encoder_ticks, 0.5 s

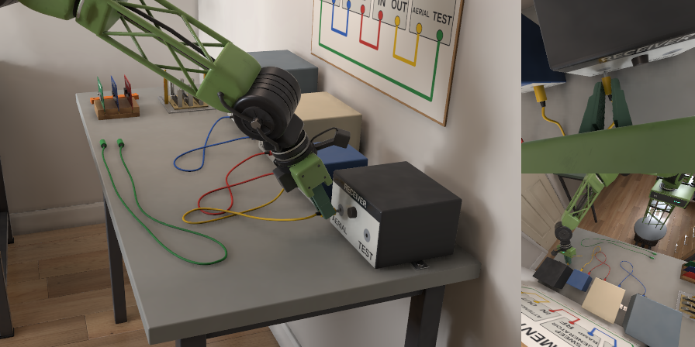R joints 18 63 57 23 36 -43, 1184 -305 840, 48 8 -87, 16 -99 0, 12. Torso joints 595. Base. Camera 885 -1241 1344, 17 90 -40, 98 -18 2
2252,2769,2695,2310,2453,1558,12,595,0,0,2048

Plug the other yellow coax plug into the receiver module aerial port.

2248,2784,2658,2296,2472,1577,0,595,0,0,2048
